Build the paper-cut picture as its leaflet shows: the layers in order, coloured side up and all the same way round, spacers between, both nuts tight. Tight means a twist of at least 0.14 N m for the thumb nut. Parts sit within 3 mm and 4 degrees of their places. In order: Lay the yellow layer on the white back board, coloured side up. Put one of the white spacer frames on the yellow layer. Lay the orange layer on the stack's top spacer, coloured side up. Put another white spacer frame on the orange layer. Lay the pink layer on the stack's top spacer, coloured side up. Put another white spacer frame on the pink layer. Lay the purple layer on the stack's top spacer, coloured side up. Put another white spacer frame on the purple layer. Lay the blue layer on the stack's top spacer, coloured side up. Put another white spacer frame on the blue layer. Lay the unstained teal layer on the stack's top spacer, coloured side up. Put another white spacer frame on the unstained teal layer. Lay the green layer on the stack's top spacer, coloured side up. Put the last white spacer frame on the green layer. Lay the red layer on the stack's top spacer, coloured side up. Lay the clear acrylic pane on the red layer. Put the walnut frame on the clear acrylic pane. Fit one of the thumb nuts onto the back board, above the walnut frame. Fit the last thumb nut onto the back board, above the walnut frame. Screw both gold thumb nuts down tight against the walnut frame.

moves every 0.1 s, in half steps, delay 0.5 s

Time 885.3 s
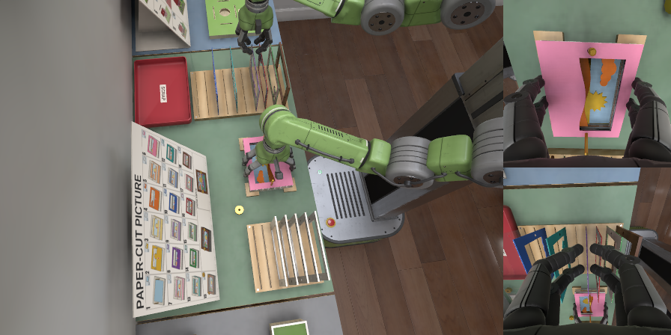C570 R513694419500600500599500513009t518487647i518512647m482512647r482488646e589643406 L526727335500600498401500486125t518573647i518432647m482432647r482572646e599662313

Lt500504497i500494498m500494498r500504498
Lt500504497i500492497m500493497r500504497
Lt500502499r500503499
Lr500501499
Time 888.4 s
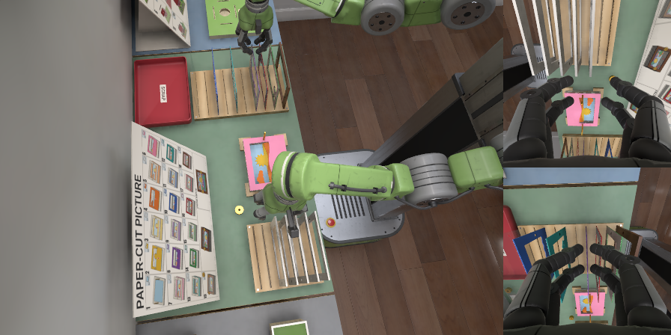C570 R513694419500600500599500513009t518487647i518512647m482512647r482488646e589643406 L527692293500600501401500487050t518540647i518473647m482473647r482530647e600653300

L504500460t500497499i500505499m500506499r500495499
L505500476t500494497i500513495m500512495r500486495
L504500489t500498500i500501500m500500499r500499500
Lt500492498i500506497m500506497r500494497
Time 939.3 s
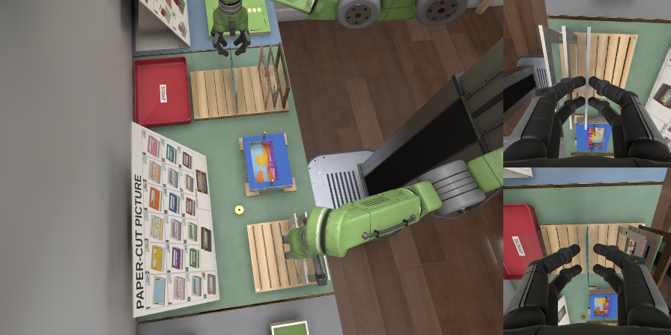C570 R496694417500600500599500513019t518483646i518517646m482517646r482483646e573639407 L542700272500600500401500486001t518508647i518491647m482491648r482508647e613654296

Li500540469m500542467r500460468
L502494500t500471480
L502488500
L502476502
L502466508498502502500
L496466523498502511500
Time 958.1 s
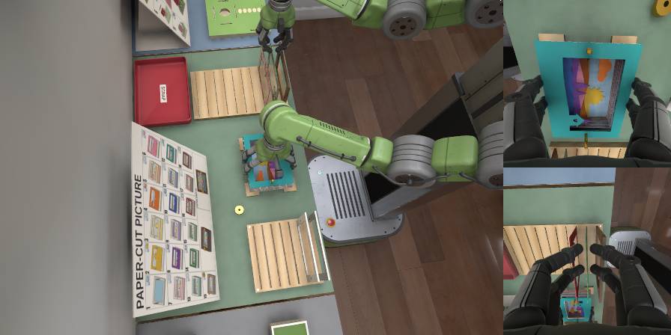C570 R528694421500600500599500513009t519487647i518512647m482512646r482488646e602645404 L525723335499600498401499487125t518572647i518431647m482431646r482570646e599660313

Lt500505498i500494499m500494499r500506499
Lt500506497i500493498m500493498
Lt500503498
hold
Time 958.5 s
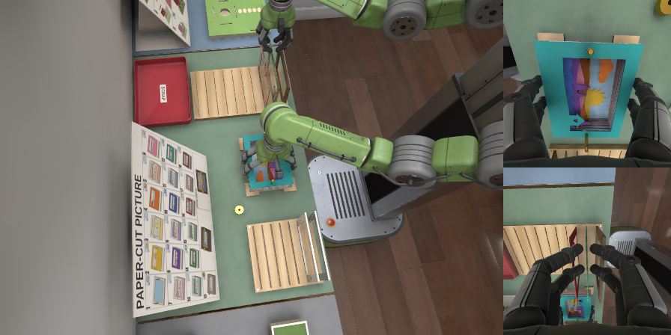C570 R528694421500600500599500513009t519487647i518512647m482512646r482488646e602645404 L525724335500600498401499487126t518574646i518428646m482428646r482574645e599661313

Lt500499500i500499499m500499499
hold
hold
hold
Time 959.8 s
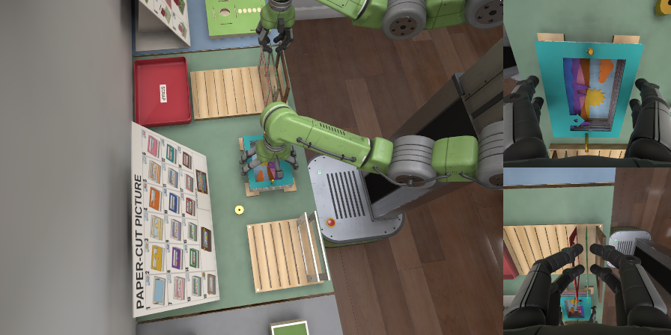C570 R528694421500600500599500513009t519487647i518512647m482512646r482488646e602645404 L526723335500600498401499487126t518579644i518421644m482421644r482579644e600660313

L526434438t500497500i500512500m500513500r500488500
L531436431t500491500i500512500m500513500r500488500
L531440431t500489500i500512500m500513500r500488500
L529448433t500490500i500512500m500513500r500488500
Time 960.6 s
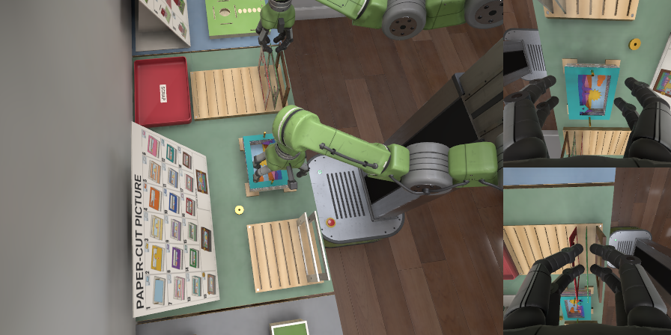C570 R528694421500600500599500513009t519487647i518512647m482512646r482488646e602645404 L532699319499600501401499487095t518560647i518449646m482449646r482550647e607656306

L523502434t500490500i500512500m500512500r500488500
L523504434t500488500i500512500m500512500r500488500
L525504432t500488500i500512500m500512500r500488500
L523504432t500488500i500512500m500511500r500489500
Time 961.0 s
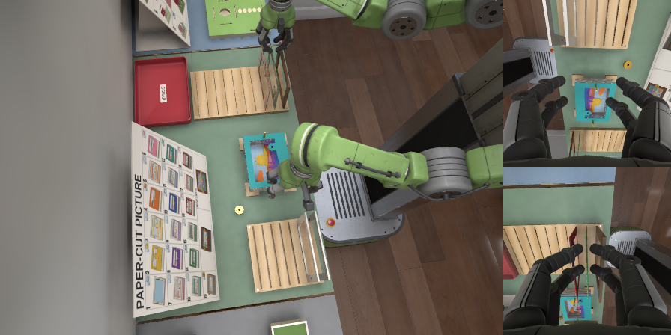C570 R528694421500600500599500513009t519487647i518512647m482512646r482488646e602645404 L537691305499600501401499487069t518548647i518463647m482464646r482536647e612653303

L522504436t500488500i500505500m500505500r500494500
L523506440t500487500i500505500m500504500r500496500
L522504445t500488500
L514502460t500497498i500509497m500508497r500492497
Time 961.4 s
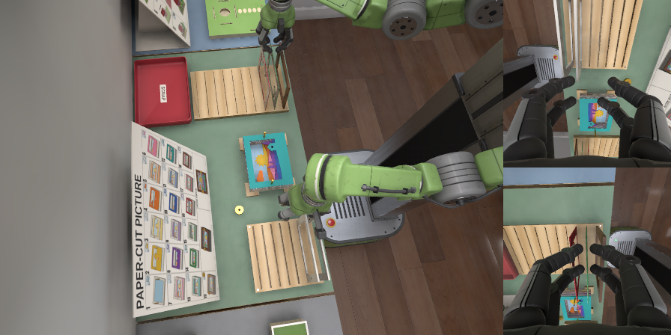C570 R528694421500600500599500513009t519487647i518512647m482512646r482488646e602645404 L542692290500600501401500487041t518534647i518477647m482478647r482522647e616653300

L508500478t500498500i500501500m500501500r500499500
Lt500497499i500503499m500503499r500496499
Re500502500 Lt500490497i500509496m500509496r500491496e504488501
Lt500499501i500498501m500498501r500502501
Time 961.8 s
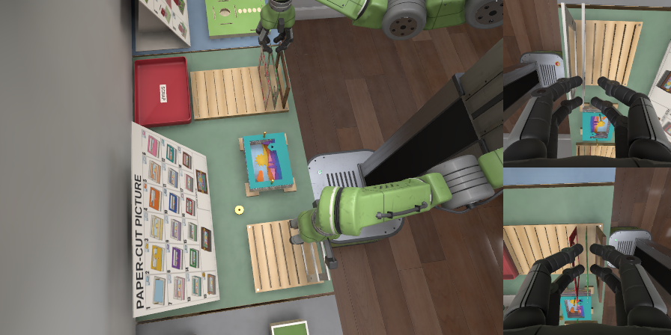C570 R528694421500600500599500513009t519487647i518512647m482512646r482488646e602645404 L546693278500600501401500487019t518521647i518485647m482486647r482514647e617653299

Lt500501502
L504502499t500503502
L502506500
L502514500
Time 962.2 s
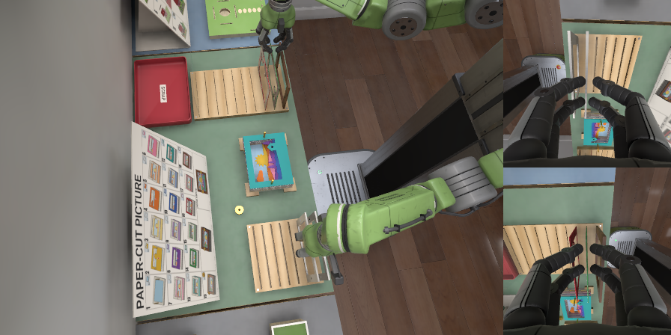C570 R528694421500600500599500513009t519487647i518512647m482512646r482488646e602645404 L548693272500600501401500487007t518513646i518490646m482490645r482509646e618652298

L502520500r500501500
L502526500
L502524500
L502516500
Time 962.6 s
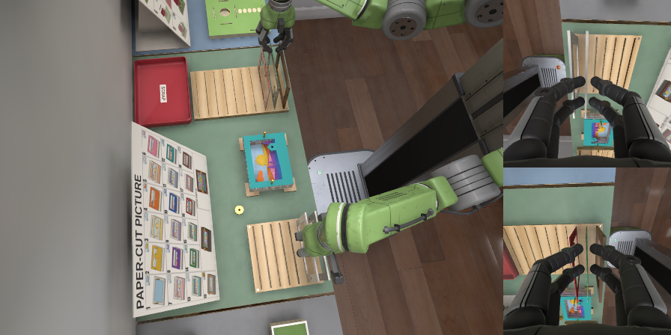C570 R528694421500600500599500513009t519487647i518512647m482512646r482488646e602645404 L548694272500600500401500487008t518512647i518489647m482488646r482511647e618651298

L502508500
hold
hold
Lt500497500i500503500m500503500r500497500
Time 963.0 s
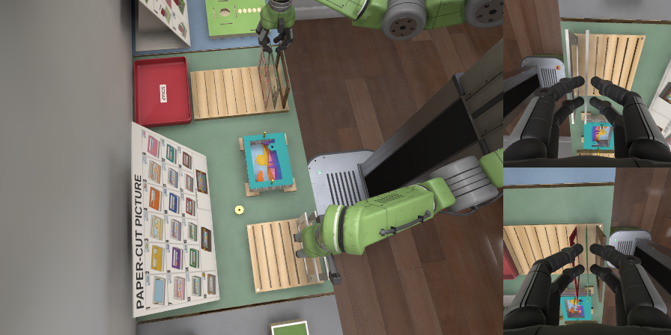C570 R528694421500600500599500513009t519487647i518512647m482512646r482488646e602645404 L548699272500600501401500487008t518512647i518488647m482488647r482512647e618654298

Lt500495500i500505500m500505500r500494500
Lt500495500i500505500m500505500
Lt500495500i500506500m500505500r500494500
Lt500494497i500509496m500509496r500491496
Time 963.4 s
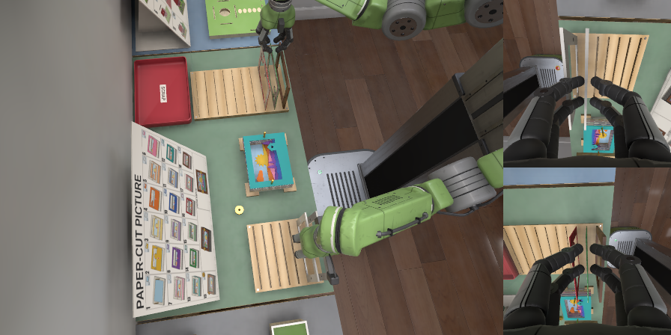C570 R528694421500600500599500513009t519487647i518512647m482512646r482488646e602645404 L548700272500600500401500487008t518512647i518488647m482488647r482512647e619654298

Lt500482490i500526485m500526485r500474485
Lt500472481i500539470m500539471r500461470
Lt500470479i500542466m500542467r500458466
Lr500459467
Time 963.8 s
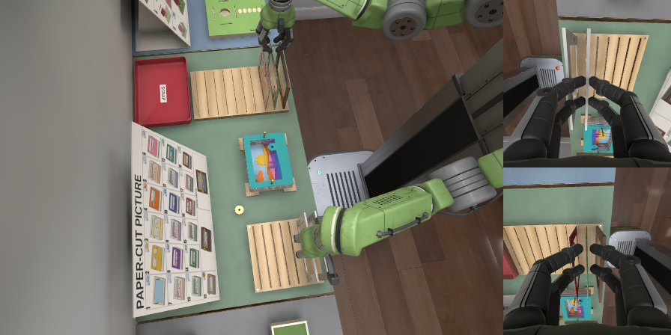C570 R528694421500600500599500513009t519487647i518512647m482512646r482488646e602645404 L548700272500600500401500487001t518508647i518491648m482491647r482509648e619654298

Lm500541468
L502494500
L502488500
L500476502500500502500
L498466509499498504500
L486466523498500511500
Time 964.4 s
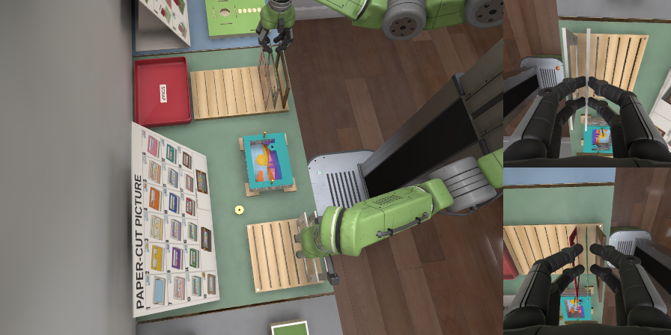C570 R528694421500600500599500513009t519487647i518512647m482512646r482488646e602645404 L548700272500600500401500487000t518506646i518493646m482493646r482506646e619654298

L473472540498500519500
L459478561497500527500
L448482576496500533500
L444482578496500533500
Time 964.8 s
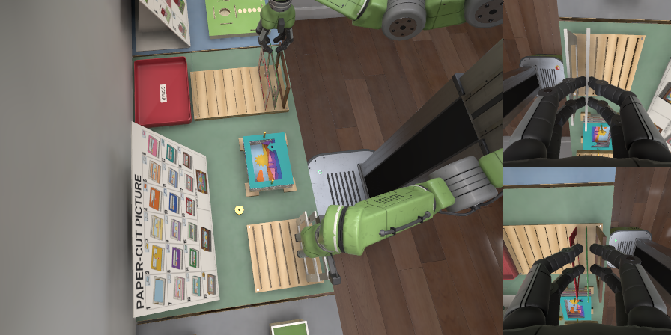C570 R528694421500600500599500513009t519487647i518512647m482512646r482488646e602645404 L548696273498600500401499487000t518506646i518493646m482493646r482506646e619653298

L442482579496500533500
L438482580496500531500
L435482582498500531500
L437484580498500531500
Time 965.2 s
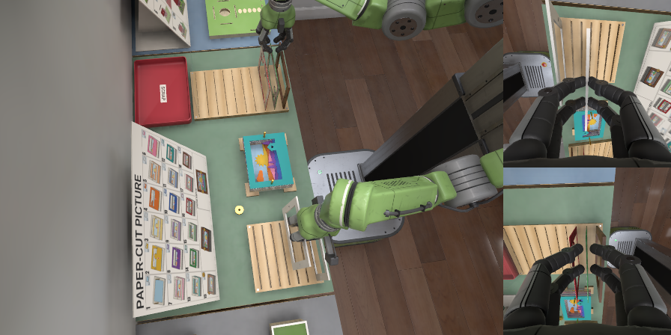C570 R528694421500600500599500513009t519487647i518512647m482512646r482488646e602645404 L539691285481598497403480487000t518506646i518493646m482493646r482506646e621656301

L444486577498500529500
L465496570498500531500
L490510563497500535500
L517522552497502537500
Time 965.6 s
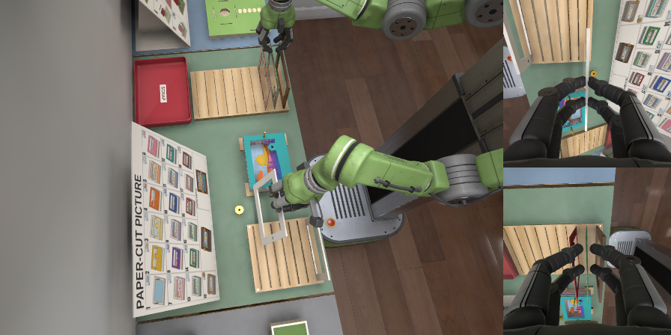C570 R528694421500600500599500513009t519487647i518512647m482512646r482488646e602645404 L524687302459591494410459488000t518506646i518493646m482493646r482506646e621660303

L535530542497502535500
L545536540495500538500
L547540542496500540500
L545540542495500538500
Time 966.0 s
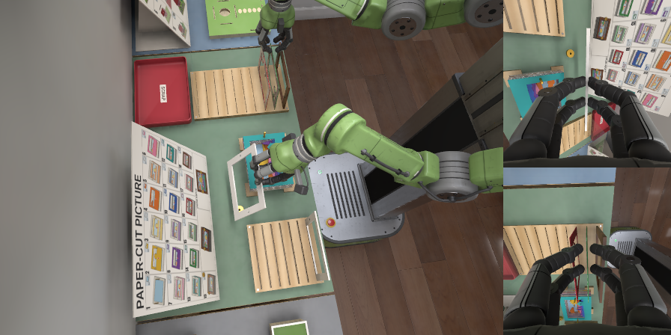C570 R528694421500600500599500513009t519487647i518512647m482512646r482488646e602645404 L515686315443582492419442489000t518506646i518493646m482493646r482506646e620662305

L543540540495502536500
L542538538495502536500
L544542538497502537500t500472481r500460469
L543542532497502535500
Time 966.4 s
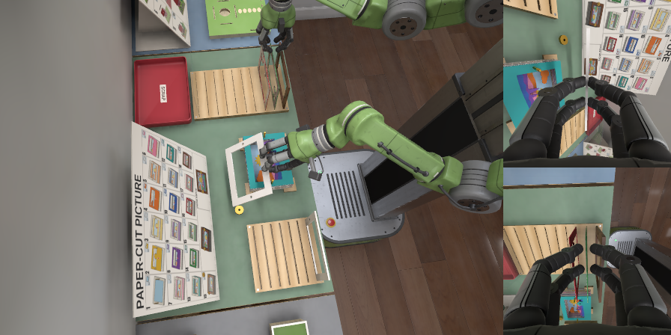C570 R528694421500600500599500513009t519487647i518512647m482512646r482488646e602645404 L523692326421561489440420492000t518506645i518493646m482493646r482506646e640666298

L540542527496500533500
L539542521498500531500
L536538517498500529500
L527526513498500521500
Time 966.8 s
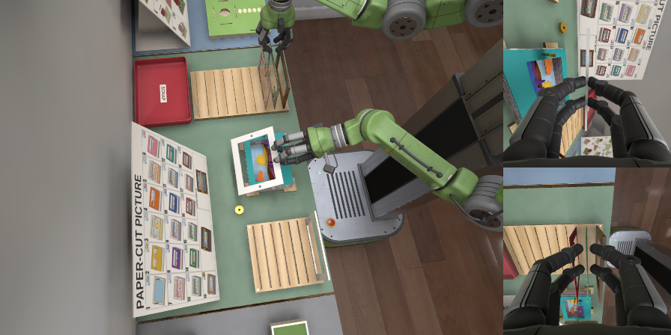C570 R528694421500600500599500513009t519487647i518512647m482512646r482488646e602645404 L530699334410541487459409495000t518506645i518493646m482493646r482506646e644666292

L516514507498502513500
L507504503
hold
hold
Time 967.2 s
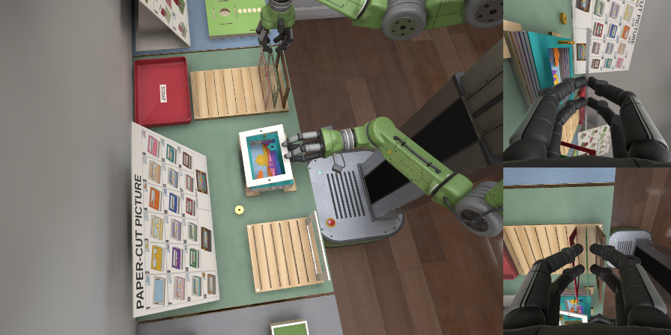C570 R528694421500600500599500513009t519487647i518512647m482512646r482488646e602645404 L539708340402518487482402497000t518506646i518493646m482493646r482506646e641668289

hold
hold
L502500498
L502502498
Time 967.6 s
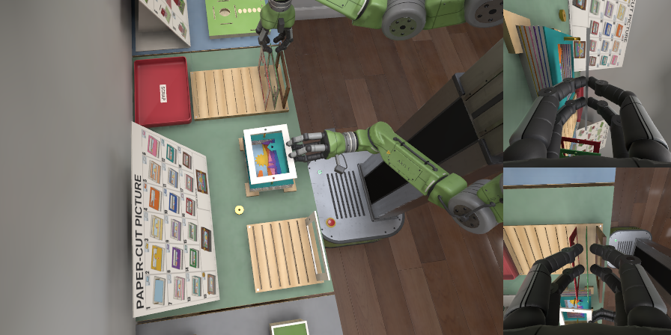C570 R528694421500600500599500513009t519487647i518512647m482512646r482488646e602645404 L541710341401510488490400498000t518506646i518493646m482493646r482506646e638669290

hold
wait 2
R502504500 L502502498
R502512500 L502506498
R500522500 L502512500500500498500
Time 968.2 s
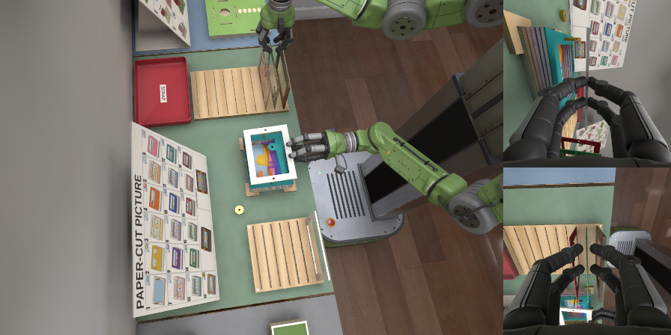C570 R528694421500600500599500513009t519487647i518512647m482512646r482488646e602645404 L541711341401510488490400498000t518506646i518493646m482493646r482506646e638669290

R500526500 L502514500501500496500
R502524500 L502516500501500494500
R502516500t500504499i500497500m500498500r500502500 L502516498500500492500
Rt500506499i500495500m500496500r500504500 L502512500502500489500
R502500500t500505500i500495500r500504500 L502508500502500489500t500478487i500534476m500533477r500468479
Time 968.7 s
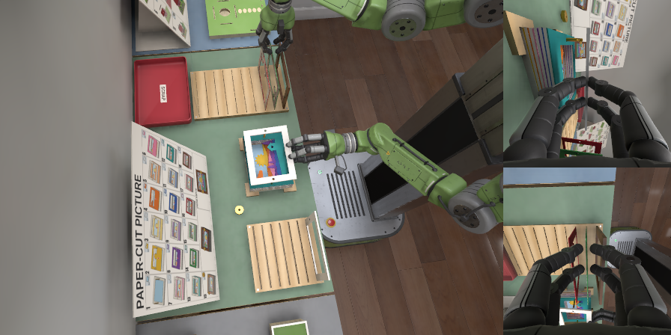C570 R528696421500600500599500513009t519487647i518512647m482512646r482488646e602646404 L541712341401510487490401499000t518506646i518493646m482493646r482506646e638669291

Rt500504500i500495500m500496500r500505500 L502504500t500492496i500513494m500513494r500488494
Rt500499500i500499500m500496500r500505500 Lt500501500i500499500m500500501r500501500
Rm500496500 Lt500501500m500499500
Rt500512494i500482491m500484492r500516492 Lt500501500i500499500m500499500r500501500
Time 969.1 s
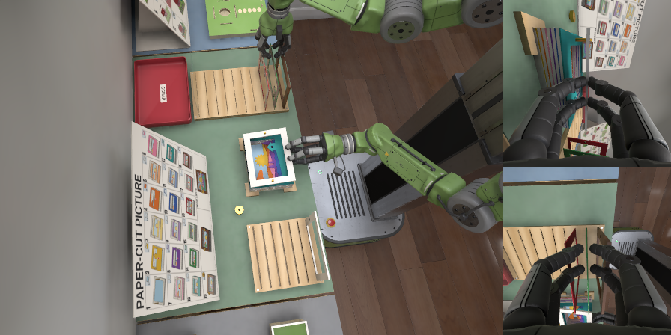C570 R528700421500600500599500513006t519489646i518511647m482511646r482488646e602648404 L541716341402515488485401498000t518506646i518493646m482493646r482506646e638669291

Rt500524487i500467479m500469480r500531479 Lt500501499i500499499m500498499r500501499
Rt500531479i500458466m500459466r500542465 Lt500502499i500498499m500498499r500501499
Rt500530480m500460468r500541467 Lr500501499
Rr500540468 Li500499500r500501500
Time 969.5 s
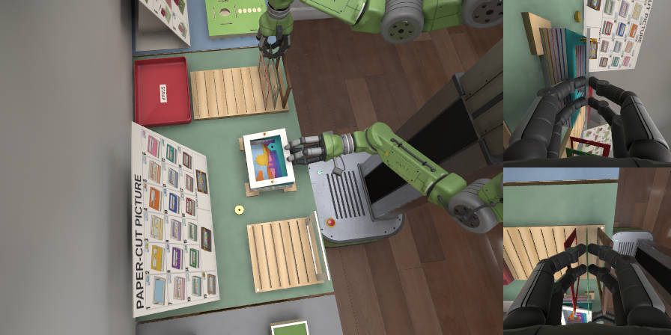C570 R528700421500600500599500513001t519491646i518508647m482508647r482492647e602648404 L541717341403519488481402497002t518508646i518491647m482491647r482509647e638669291

Rr500539469 Lt500501501i500499501r500502501
Lt500501501m500499501r500502501
Lt500501501i500499500
hold
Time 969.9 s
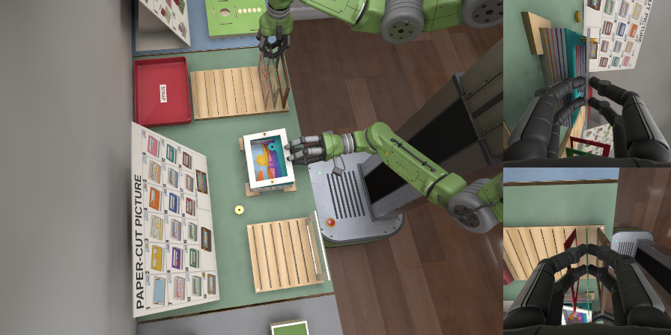C570 R528701421500600500599500513000t519495645i518506646m482506645r482495645e603648404 L541717341403519488481402497005t518510645i518489646m482489646r482510646e638669291

Lt500501500r500501500
hold
hold
R504494499
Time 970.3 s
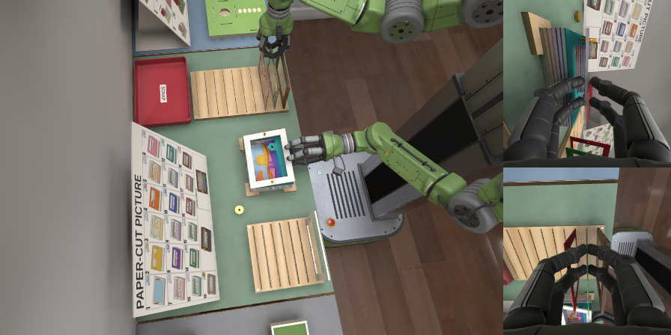C570 R528700421500600500599500513000t519495645i518506646m482506645r482495645e603648404 L541717341403519488481402497008t518512646i518488646m482488647r482511646e638669291

R504488497 L506500499
R501478496 L508500498
R502468489 L510502500
R505464476 L513500502
R508462458 L516500501t500504500i500496500m500496500r500505500
R511464434 L520496500t500510500i500490500m500490500r500510500
R512466420 L522492500t500515500i500485500m500485499r500515500
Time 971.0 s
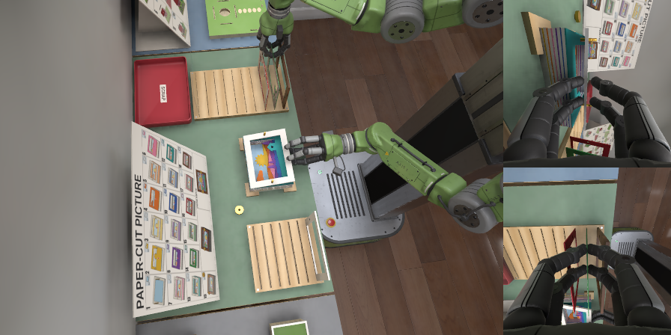C570 R528699421500600500599500513000t519495645i518506646m482506645r482495645e603647404 L542717341403519488481402497009t518513646i518488646m482488647r482512646e639669290

R511468414 L516492497t500517500i500482500m500482500r500518500
R511470412498502498500 L511490492t500517500i500481500m500481500r500519500
R508474409 L513484485500498502500t500517500i500481500m500481500r500519500
R508476407 L518478478t500517500i500481500m500481500r500519500
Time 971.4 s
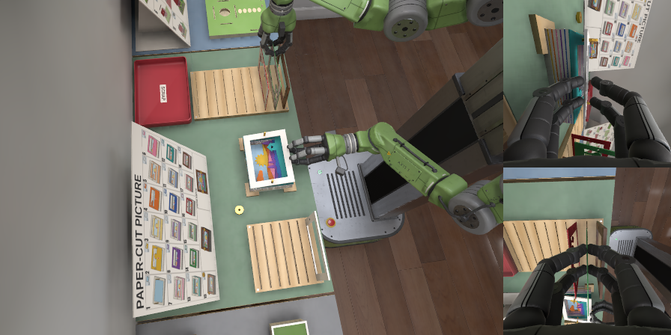C570 R529691415499600500599500513000t519495645i518506646m482506645r482495645e604644403 L544717341403519488481402497013t518515646i518486646m482486647r482514646e638669289

R504476409 L518474476499500504500t500518500i500481500m500481500r500518500
R498476417 L514472477498500509500t500518500i500482500m500481500r500518500
R485476427 L509468482498500513500t500515501i500482500m500482500r500518500
R480476443 L500468490499500515500t500518500i500482500m500482500r500518500
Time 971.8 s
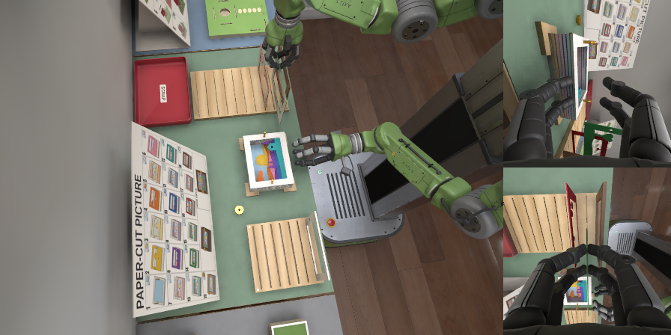C570 R531686398500600501599500513000t519495645i518506646m482506645r482495645e605643400 L547715340403519488481402497049t518533646i518468646m482468647r482532647e639668287

R483482467 L495470495499500515500t500515498i500482497m500482497r500518497
R489488486 L491472504498498513500t500516494i500484494m500484494r500516494
L489476516498498509500t500512495
R502498500 L485480527499500506500
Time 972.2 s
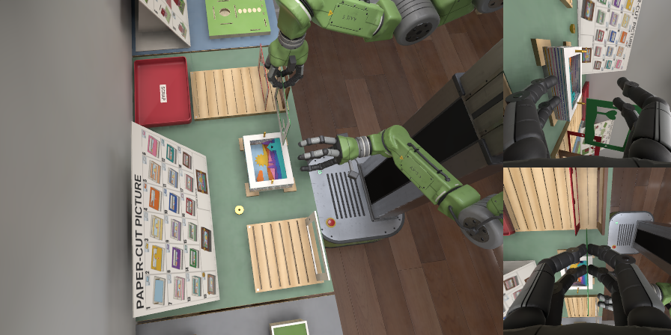C570 R531680377500600500599500512000t519495645i518506646m482506645r482495645e601640396 L550709335402515487485401498100t518558647i518442647m482442647r482557647e641666280

L482482534
L479480537498500502500t500499500
L479482537498500502500
L479482537t500499500
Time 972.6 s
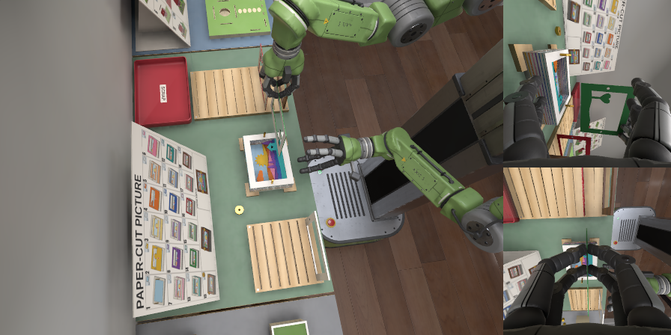C570 R527677370500600500599500512000t519495645i518506646m482506645r482495645e597638394 L549703335401506487494400499126t518579644i518421643m482421644r482579644e641667282

L481482536501500504500
L481482536
L481482536
L484484532500500502500
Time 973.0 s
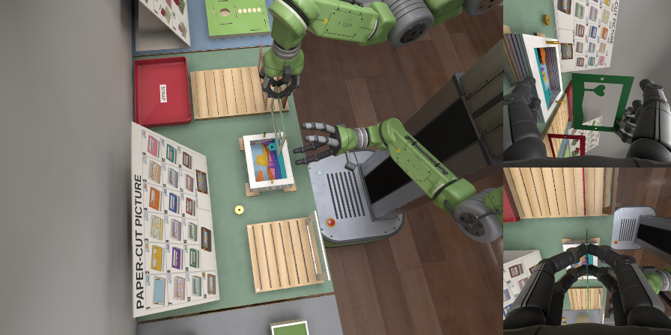C570 R527677370500600500599500512000t519495645i518506646m482506645r482495645e597638394 L544699342401503486497400500126t518583642i518417641m482417641r482583641e639668288

R502498500t500529480i500458467m500461470r500539471 L490488522
L495492513
hold
hold
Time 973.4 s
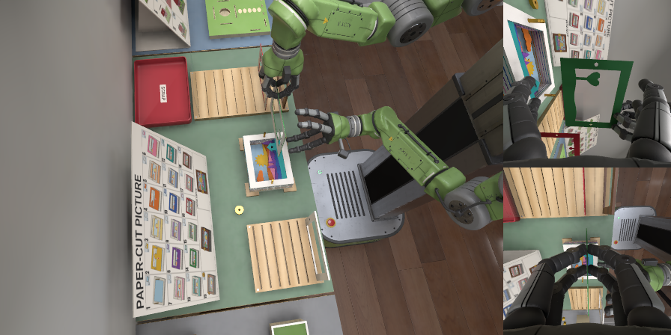C570 R527677370500600500599500512000t519495645i518506646m482506645r482495645e597638394 L540696349401501486499400500126t518583642i518417641m482417641r482583641e636669293

L495498497498502502500
L485498497496504503500t500497502i500501501m500503502r500499501
L475498495496504503500t500496502i500503502m500504502r500497502
L470498494496504503500i500504503r500496503
